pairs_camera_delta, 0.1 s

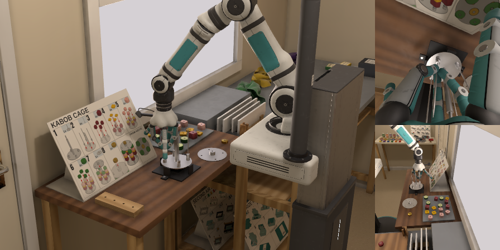R -87 76 2161, 0 91 41, 93 -15 34, 2, tips 0 -8 147, 110 -36 132, 5 6 147, -6 8 147, -105 -35 136. Base. Camera 1918, 0 -91 -41

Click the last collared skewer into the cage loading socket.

position x=+0 y=-1 z=+0 rotation rx=+1.5 ry=-1.1 rz=-3.0 grip=+3 thumb thumb_x=+0 thumb_y=-1 thumb_z=+0 index index_x=+0 index_y=+0 index_z=+0 middle middle_x=+1 middle_y=+2 middle_z=+0 ring ring_x=-1 ring_y=+1 ring_z=+0 little little_x=+3 little_y=+1 little_z=+2
